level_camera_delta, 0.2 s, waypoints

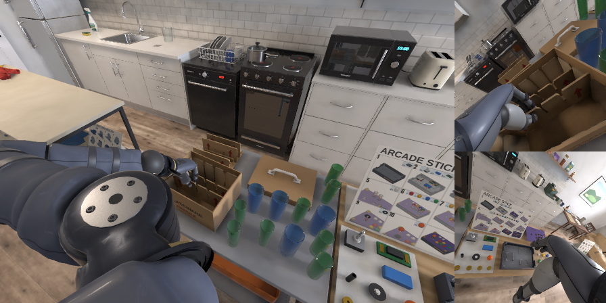R 452 206 -26, 0 100 0, 81 0 58, 96, tips 15 -12 123, 21 106 124, 4 106 125, -13 107 122, -28 104 102. L -136 569 458, 4 100 2, -52 4 -85, 0, tips 15 -39 125, 24 -54 126, 6 -54 126, -10 -42 57, -22 -41 52. Base. Head 54 42. Camera 1476, 0 67 74, 100 0 0

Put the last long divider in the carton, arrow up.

R500500500 L500516500500500500500t500491497i499504499m500505498r500500500l501501501 B500500500 E500500
